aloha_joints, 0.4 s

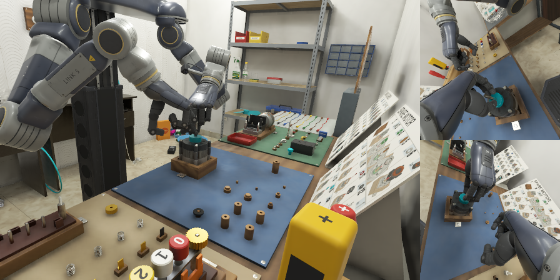R joints 61 36 -62 117 59 -94 -24, 407 -163 153, 0 0 -100, 58 81 0, 23, tips 16 21 106, 17 74 108, 6 44 74, -10 40 66, -21 39 60. L joints 32 42 -70 110 59 -84 -20, 369 -11 132, 0 0 -100, -17 99 0, 13, tips 15 -33 124, 24 -61 125, 7 -61 125, -10 -41 66, -22 -39 60. Torso joints 619. Base. Camera 764 -585 332, -49 82 -32, 85 53 6
[0.553, 0.731, -1.220, 1.924, 1.023, -1.459, -0.353, 0.13, 0.015, -0.033, 0.124, 0.024, -0.061, 0.125, 0.007, -0.061, 0.125, -0.010, -0.041, 0.066, -0.022, -0.039, 0.060, 1.066, 0.634, -1.080, 2.035, 1.037, -1.646, -0.419, 0.24, 0.016, 0.021, 0.106, 0.017, 0.074, 0.108, 0.006, 0.044, 0.074, -0.010, 0.040, 0.066, -0.021, 0.039, 0.060, 0.619, 0.000, 0.000, 0.000]

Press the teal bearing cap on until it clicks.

[0.563, 0.715, -1.233, 1.917, 1.011, -1.449, -0.369, 0.14, 0.015, -0.033, 0.124, 0.024, -0.061, 0.125, 0.007, -0.061, 0.126, -0.010, -0.041, 0.066, -0.021, -0.040, 0.060, 1.066, 0.634, -1.080, 2.035, 1.037, -1.646, -0.419, 0.24, 0.016, 0.021, 0.106, 0.016, 0.074, 0.107, 0.006, 0.044, 0.074, -0.010, 0.040, 0.065, -0.021, 0.039, 0.059, 0.619, 0.000, 0.000, 0.000]
